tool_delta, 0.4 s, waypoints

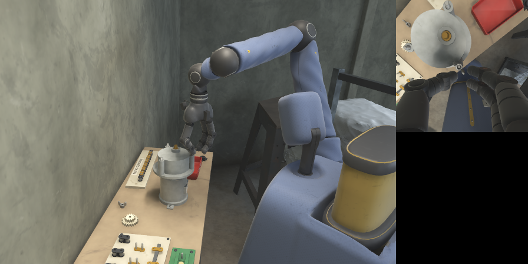R 14 476 1007, 0 100 1, 75 -1 66, 18, tips 0 -20 174, 15 20 176, -15 21 177. Base. Camera 695, 1 38 93, 100 -4 0

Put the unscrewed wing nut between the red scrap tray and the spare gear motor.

R500501500500500500498t500500502i500498502m500498501 B500500500
